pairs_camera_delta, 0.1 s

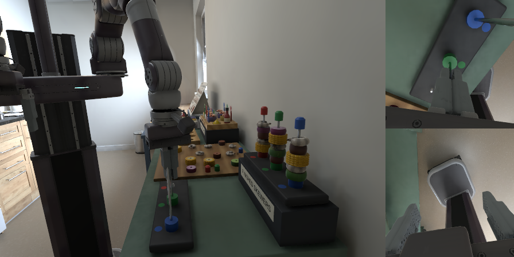R -420 0 463, 4 97 23, -94 12 -32, 94. L -53 106 496, 4 97 23, -92 13 -36, 5. Base. Camera 317, -4 -97 -23

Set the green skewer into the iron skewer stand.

R: position x=+0 y=+0 z=+0 rotation rx=+0.0 ry=+0.0 rz=+0.1 | L: position x=+1 y=+1 z=-1 rotation rx=+0.6 ry=+11.2 rz=+2.6 grip=-5 | base forward=+0 left=+0 turn_left=+0.0
